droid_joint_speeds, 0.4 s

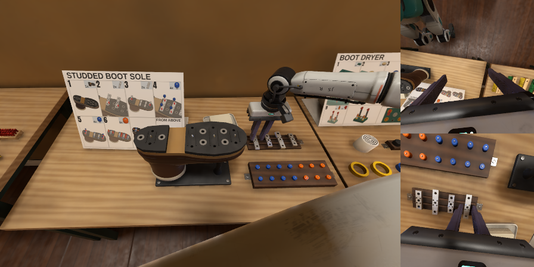R joints 76 62 -97 93 -98 71 -130, 455 -366 767, 0 0 -100, 28 96 0, 28. L joints -10 119 26 108 122 -93 29, 365 381 1088, 0 0 -100, 0 100 0, 128. Torso joints 342. Base. Head -18 52. Camera 141 -23 1304, 59 -19 -79, -31 -95 0

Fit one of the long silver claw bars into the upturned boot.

[-0.06, -0.04, -0.02, -0.05, -0.03, -0.07, 0.00, 0.78, 0.00, 0.00, 0.00, 0.00, 0.00, 0.00, 0.00, 0.00, 0.000, 0.000, 0.000, 0.000, 0.00, 0.00]
